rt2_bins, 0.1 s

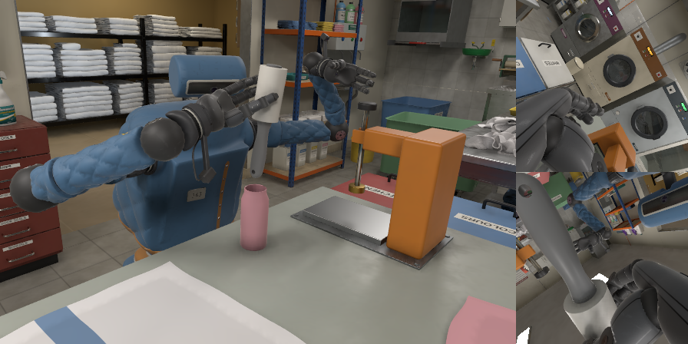R 595 -189 333, 61 68 41, -74 67 -1, 45, tips 17 14 124, 26 75 125, 6 76 125, -15 73 121. L 498 270 354, 61 -80 1, -77 -58 28, 96, tips 17 13 122, 29 -106 123, 6 -107 125, -18 -107 121. Camera 1100 -751 435, -65 69 -32, 72 69 4

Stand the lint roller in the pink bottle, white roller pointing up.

0 120 129 127 132 125 128 177 128 128 128 128 128 128 128 128 128 128 128 128 128 128 128 128 128 128 0 128 128 128 128 128 128 128 128 128 128 128 128
